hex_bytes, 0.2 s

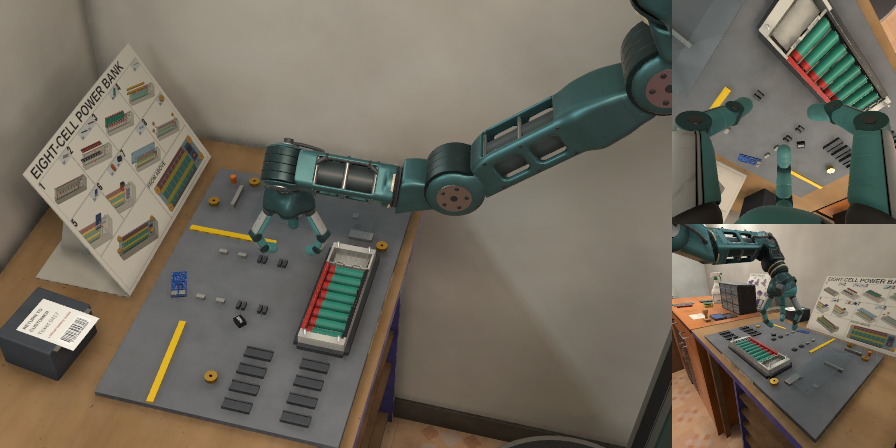R -81 1151 1180, 0 100 0, -2 0 -100, 67, tips 0 -50 153, 34 19 146, -31 18 142. Base. Camera 1267, 0 68 73, 100 0 0

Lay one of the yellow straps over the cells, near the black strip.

804803800800800800AF080086D7A17A47CB7CA8517D47F393C806893
